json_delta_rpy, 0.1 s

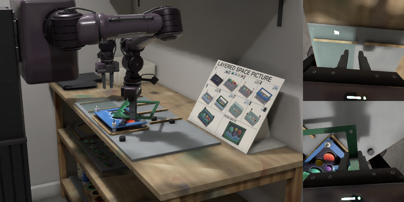R 365 4 98, 0 0 -100, -56 -83 0, 23. L 429 489 96, 0 0 -100, 100 0 0, 26. Base. Camera -222 -1423 609, 41 87 -28, 91 -42 0

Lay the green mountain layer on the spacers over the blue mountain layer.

{"right": {"position": {"x": -0.7, "y": 13.6, "z": 0.0}, "rotation": {"roll": 0.1, "pitch": -0.1, "yaw": 6.4}, "grip": 0.00}}
